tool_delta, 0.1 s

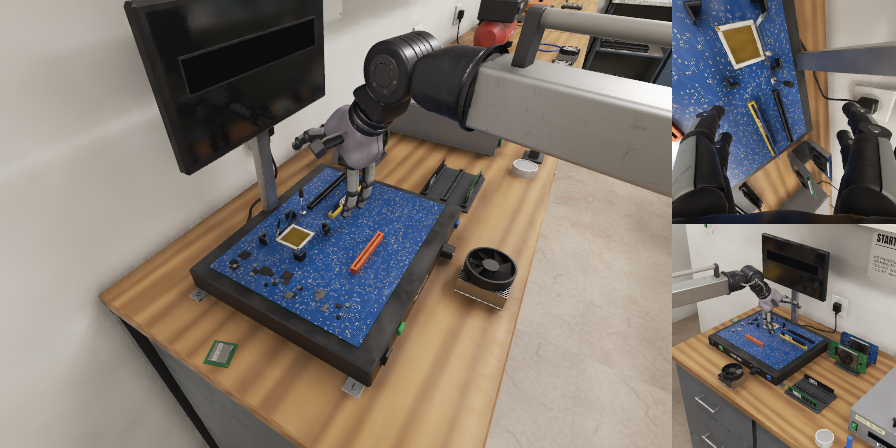R -14 333 527, -37 84 40, -58 -55 61, 126, tips 19 -74 147, 18 74 147, -18 74 147, -18 -74 147. Camera 476, 0 65 76, 100 1 0

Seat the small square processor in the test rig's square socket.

R549504481487506528500t500500500i500501500m500500500r500500500
